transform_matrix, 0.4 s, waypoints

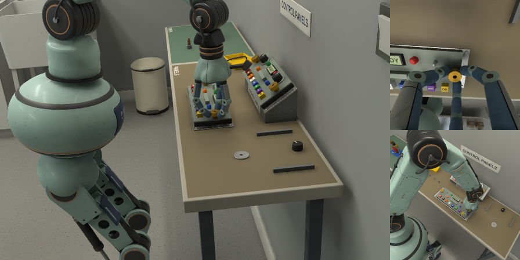R 342 -211 40, 0 0 -100, -44 -90 0, 23, tips 0 -20 147, 17 9 147, -14 13 146. Base. Camera 231 -1361 542, 4 90 -43, 99 -8 -7
matrix: 0.896 -0.444 0.003 0.342 -0.444 -0.896 0.002 -0.211 0.002 -0.003 -1.000 0.040; gripper: 0.023; thumb: 0.000 -0.020 0.147; index: 0.017 0.009 0.147; middle: -0.014 0.013 0.146
base: 0.000 0.000 0.000

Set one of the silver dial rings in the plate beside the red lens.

matrix: 0.890 -0.456 0.003 0.342 -0.456 -0.890 0.000 -0.210 0.002 -0.002 -1.000 0.063; gripper: 0.034; thumb: 0.000 -0.025 0.147; index: 0.021 0.012 0.147; middle: -0.022 0.014 0.146
